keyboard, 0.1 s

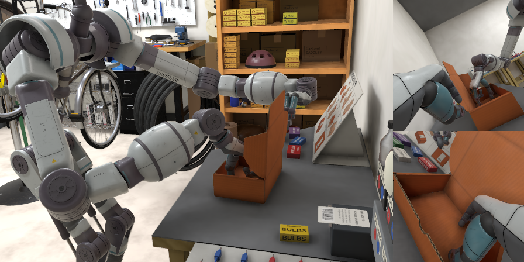R 129 569 1127, 1 100 0, 100 -1 8, 39, tips 21 16 153, 21 97 154, 8 54 93. L 298 445 1335, -35 70 -62, 25 71 66, 0, tips 21 -44 153, 24 -73 155, 9 -54 93. Base. Camera 591, -2 32 95, 100 6 0

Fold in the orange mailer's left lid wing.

R> x2 L> d4 s16
